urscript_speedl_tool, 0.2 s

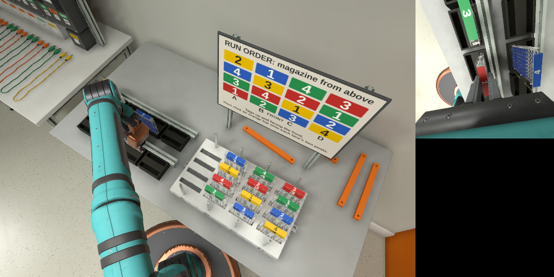R -317 781 445, 0 100 0, 54 0 84, 13. Base. Camera 905, -3 88 48, 100 3 0

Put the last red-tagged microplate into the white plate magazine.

speedl(in_tool([0.001, -0.001, -0.060, 0.00, 0.00, 0.00]), a=5)
rq_move(254)
set_base([0.000, 0.000, 0.00])
